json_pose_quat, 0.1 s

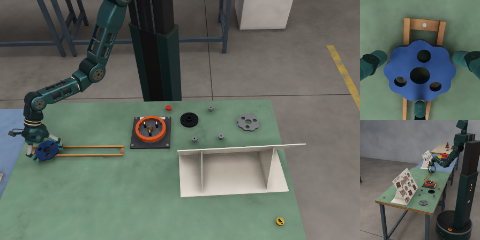R 613 -94 829, 0 0 -100, -100 -9 0, 100, tips 0 -59 153, 50 29 153, -51 29 153. Base. Camera 898 802 1859, -53 -35 -77, -51 86 -4
{"arm": {"position": [0.613, -0.094, 0.829], "rotation": [0.000, 0.738, -0.675, 0.001], "gripper": 0.100, "thumb": [0.000, -0.059, 0.153], "index": [0.050, 0.029, 0.153], "middle": [-0.051, 0.029, 0.153]}, "base": [0.000, 0.000, 0.000]}

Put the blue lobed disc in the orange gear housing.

{"arm": {"gripper": 0.093, "thumb": [0.000, -0.056, 0.153], "index": [0.046, 0.027, 0.153], "middle": [-0.047, 0.027, 0.153]}, "base": [0.000, 0.000, -0.001]}
